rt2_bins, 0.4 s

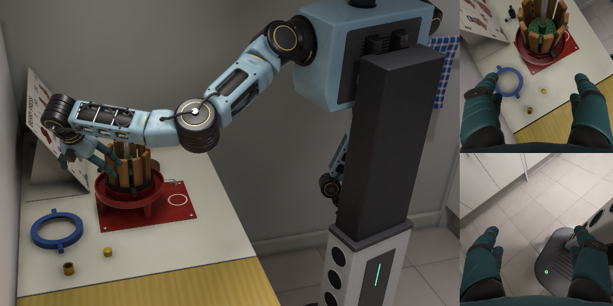R 44 -189 685, -51 -47 -72, -56 82 -13, 112, tips 19 -66 131, 19 66 131, -19 66 131, -19 -66 131. L 267 637 1084, 33 -34 -88, -71 -70 0, 112, tips 18 67 131, 19 -66 131, -19 -66 131, -19 66 131. Base. Camera -924 979 1857, 72 -46 -52, -52 -85 3

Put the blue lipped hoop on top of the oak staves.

0 127 124 131 128 128 128 0 128 128 128 128 128 128 128 128 128 128 128 128 130 132 128 127 128 134 44 128 118 128 128 139 128 128 138 128 128 117 128 128 128 128
